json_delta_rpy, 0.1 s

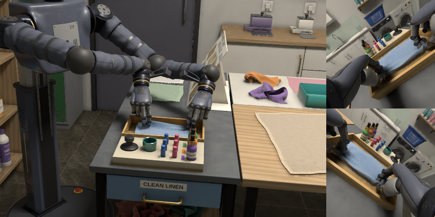R 504 39 35, 11 -4 -99, 62 -78 10, 1, tips 13 41 123, 24 57 125, 6 57 126, -10 43 56, -22 41 51. L 650 127 36, -3 -25 -97, -40 89 -22, 0, tips 20 -44 123, 24 -58 126, 6 -55 124, -10 -43 56, -22 -41 51. Base. Camera 1423 -1101 689, -55 74 -38, 79 61 4

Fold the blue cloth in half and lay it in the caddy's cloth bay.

{"right": {"grip": 0.00}}
